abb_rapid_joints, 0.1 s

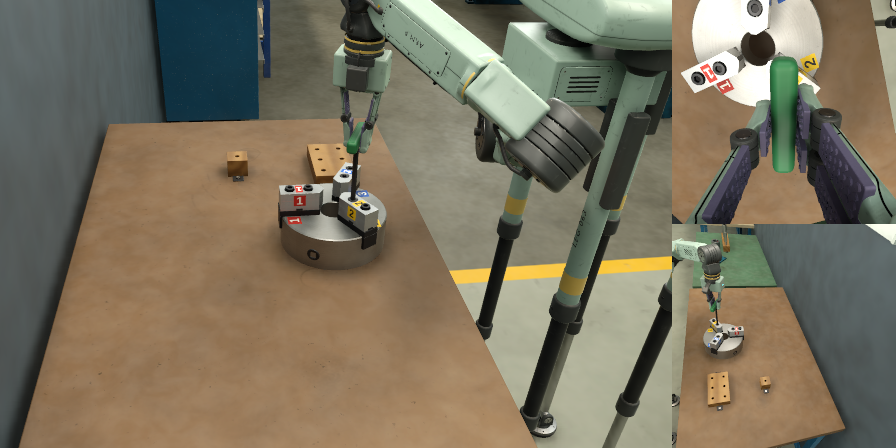R joints -77 110 52 123 51 107 55, 523 44 1060, 0 0 -100, -92 40 0, 17. Torso joints 618. Base. Camera 745 1013 1544, -16 -82 -55, -99 16 5
MoveAbsJ [-77.5,109.5,52.1,123.4,51.1,107.4,54.8], vmax, fine, tool0;
g_MoveTo 17.0;
Set_torso [617.9];
Set_base [0.0,0.0,0.0];

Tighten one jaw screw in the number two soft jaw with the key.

MoveAbsJ [-76.7,108.6,51.9,123.4,51.7,108.1,85.2], vmax, fine, tool0;
g_MoveTo 0.0;
Set_torso [619.1];
Set_base [-0.1,-0.1,0.0];
